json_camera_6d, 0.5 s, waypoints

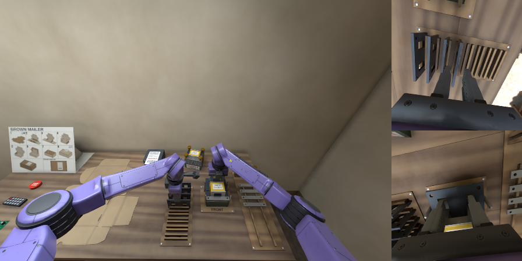R 112 276 732, 0 83 56, 100 1 -1, 46. L -84 307 632, 0 83 56, -1 56 -83, 26. Base. Camera 1565, 0 -83 -56
{"right": {"position": [0.112, 0.276, 0.732], "rotation": [0.008, -0.561, 0.828, 1.000, 0.005, -0.006], "gripper": 0.046}, "left": {"position": [-0.084, 0.307, 0.632], "rotation": [1.000, 0.005, -0.008, -0.009, 0.555, -0.832], "gripper": 0.026}, "base": [0.000, 0.000, 0.000]}

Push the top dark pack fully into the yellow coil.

{"right": {"position": [0.112, 0.260, 0.782], "rotation": [0.006, -0.560, 0.829, 1.000, 0.006, -0.003], "gripper": 0.046}, "left": {"position": [-0.084, 0.307, 0.633], "rotation": [1.000, 0.005, -0.008, -0.009, 0.555, -0.832], "gripper": 0.026}, "base": [0.000, 0.000, 0.001]}
